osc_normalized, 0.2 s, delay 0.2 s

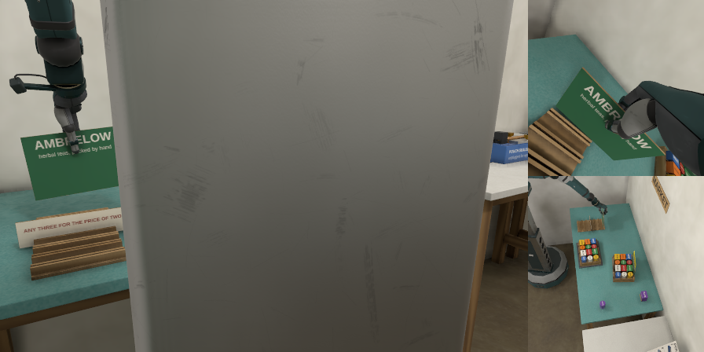R 173 -715 173, -10 -3 -99, 28 -96 0, 0, tips 16 40 123, 21 54 125, 5 53 123. Base. Camera -63 199 322, -20 -95 -25, -98 21 0

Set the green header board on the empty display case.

[-0.046, 0.004, 0.055, 0.003, 0.019, 0.002, 1.00, 0.000, 0.000, 0.000, 0.000, 0.000, 0.000, 0.000, 0.000, 0.000, 0.000, 0.000, 0.000]
